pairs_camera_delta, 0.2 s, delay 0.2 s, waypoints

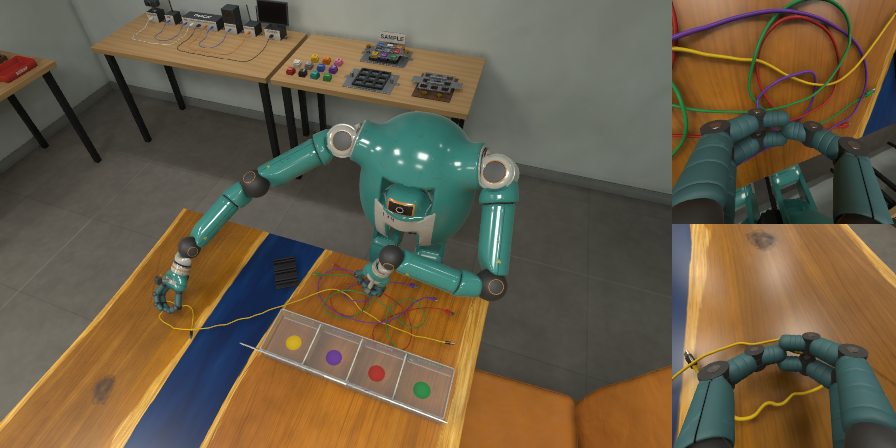R -573 289 1411, -41 91 12, -80 -42 42, 0, tips 0 -6 129, 12 3 130, -12 0 129. L 99 212 1420, -26 50 83, -81 -58 10, 0, tips 0 6 129, 12 -3 130, -12 -3 130. Base. Camera 2017, -4 -66 -75

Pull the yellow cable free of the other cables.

R: position x=+0 y=+0 z=+0 thumb thumb_x=+0 thumb_y=+5 thumb_z=-3 index index_x=+0 index_y=-4 index_z=-2 middle middle_x=+0 middle_y=-1 middle_z=-1 | L: thumb thumb_x=+0 thumb_y=-1 thumb_z=-1 index index_x=+0 index_y=+0 index_z=-1 middle middle_x=+0 middle_y=+1 middle_z=-1 | base forward=+0 left=+0 turn_left=+0.0
